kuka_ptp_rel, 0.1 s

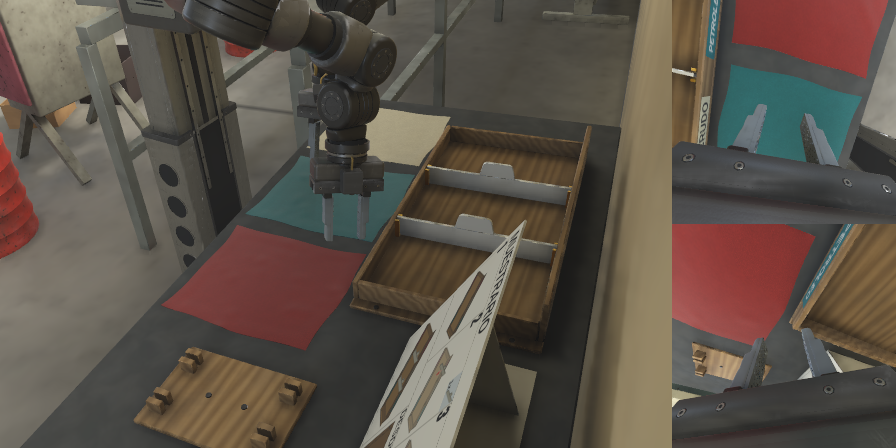R joints 88 22 -123 101 -73 -15 36, 484 -269 119, 7 -28 -96, 72 68 -15, 43. L joints 79 -7 -109 105 -60 -23 115, 342 -100 136, 3 -28 -96, -99 -13 1, 43. Torso joints 887. Base. Camera 950 -957 734, -47 66 -58, 85 53 -7

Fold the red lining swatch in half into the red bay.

R: PTP_REL {A1 -0.51, A2 1.47, A3 -0.68, A4 2.16, A5 -0.96, A6 -1.85, A7 4.69}
L: PTP_REL {A1 -0.81, A2 -1.20, A3 -0.30, A4 -2.26, A5 1.47, A6 0.08, A7 -1.35}
